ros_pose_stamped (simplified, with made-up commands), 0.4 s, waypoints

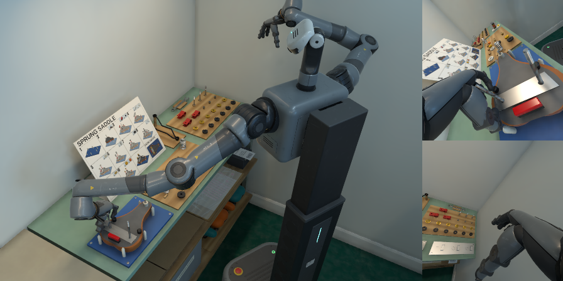R 551 -253 501, 0 0 -100, 100 0 0, 96, tips 17 -13 122, 29 106 123, 6 107 125, -18 107 121. L 263 711 76, 6 2 -100, -64 77 -3, 24, tips 17 -19 108, 27 -76 109, 6 -43 75, -13 -40 67. Base. Camera -789 953 1287, 65 -44 -62, -54 -84 3
right_pose: {position: {x: 0.5506, y: -0.2533, z: 0.5006}, orientation: {x: -0.708, y: -0.707, z: 0.000, w: 0.000}}
right_gripper: {position: 0.0960}
right_thumb: {thumb_x: 0.0168, thumb_y: -0.0127, thumb_z: 0.1219}
right_index: {index_x: 0.0291, index_y: 0.1060, index_z: 0.1235}
right_middle: {middle_x: 0.0056, middle_y: 0.1070, middle_z: 0.1246}
right_ring: {ring_x: -0.0180, ring_y: 0.1068, ring_z: 0.1211}
left_pose: {position: {x: 0.2629, y: 0.7107, z: 0.0762}, orientation: {x: -0.341, y: 0.939, z: -0.003, w: 0.033}}
left_gripper: {position: 0.0245}
left_thumb: {thumb_x: 0.0173, thumb_y: -0.0187, thumb_z: 0.1077}
left_index: {index_x: 0.0266, index_y: -0.0759, index_z: 0.1092}
left_middle: {middle_x: 0.0056, middle_y: -0.0435, middle_z: 0.0748}
left_ring: {ring_x: -0.0131, ring_y: -0.0401, ring_z: 0.0669}
base: {forward: 0.0000, left: 0.0000, turn_left: 0.000}

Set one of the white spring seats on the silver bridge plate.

right_pose: {position: {x: 0.5507, y: -0.2537, z: 0.5014}, orientation: {x: -0.708, y: -0.707, z: 0.000, w: 0.000}}
left_pose: {position: {x: 0.2628, y: 0.7105, z: 0.0767}, orientation: {x: -0.341, y: 0.939, z: -0.005, w: 0.027}}
left_gripper: {position: 0.0294}
left_thumb: {thumb_x: 0.0173, thumb_y: -0.0150, thumb_z: 0.1084}
left_index: {index_x: 0.0265, index_y: -0.0781, index_z: 0.1091}
left_middle: {middle_x: 0.0056, middle_y: -0.0437, middle_z: 0.0745}
left_ring: {ring_x: -0.0133, ring_y: -0.0403, ring_z: 0.0664}
base: {forward: 0.0001, left: 0.0000, turn_left: -0.001}
